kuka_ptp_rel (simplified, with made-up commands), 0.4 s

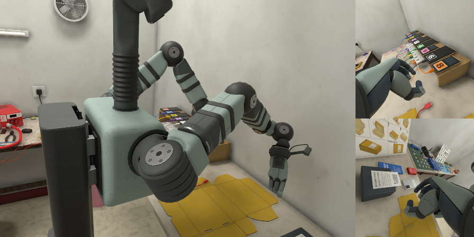R joints 120 -16 6 68 70 -76 100, 491 -220 193, 6 -10 -99, -84 -54 1, 14, tips 14 21 91, 15 58 92, 5 36 62, -8 34 55. L joints 138 -1 22 114 57 -2 101, 525 256 204, 50 0 -87, 0 -100 0, 11, tips 15 -23 90, 15 -56 92, 5 -37 62, -9 -34 55. Torso joints 752. Base. Camera -141 -574 647, 50 80 -33, 86 -51 8

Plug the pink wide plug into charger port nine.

R: PTP_REL {A1 -0.10, A2 -0.37, A3 -0.04, A4 -0.11, A5 0.08, A6 -0.22, A7 0.15}
R: GRIP(14.0)
L: PTP_REL {A1 -0.09, A2 0.43, A3 -0.35, A4 -0.01, A5 -0.29, A6 0.35, A7 -0.31}
L: GRIP(11.4)
SET_base({forward 13.6, left 47.7, turn_left 4.22})
